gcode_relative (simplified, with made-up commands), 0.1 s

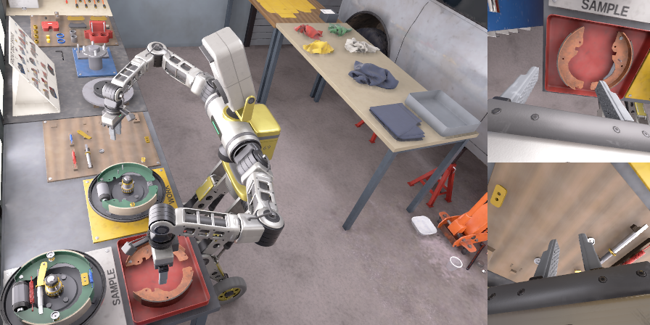R 442 -254 87, 0 1 -100, 60 80 0, 32. L 421 454 205, 0 0 -100, -7 -100 0, 90. Base. Camera 572 998 1165, -38 -62 -68, -91 36 18

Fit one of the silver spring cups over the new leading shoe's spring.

T1 G91 G1 X-0.2 Y-22.9 Z-7.0 A-0.1 B-0.1 C3.0 S31.9
